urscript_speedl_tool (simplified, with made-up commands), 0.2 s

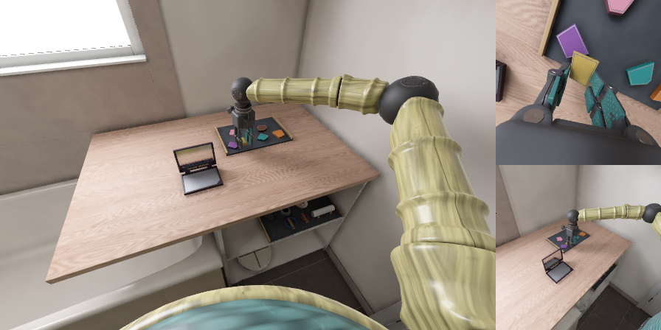R -17 537 713, 1 100 1, 86 -1 51, 37. Camera 601, 0 69 72, 100 0 0

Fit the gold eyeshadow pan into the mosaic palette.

speedl(in_tool([-0.170, -0.198, 0.003, -0.01, -0.01, 0.15]), a=5)
rq_move(253)
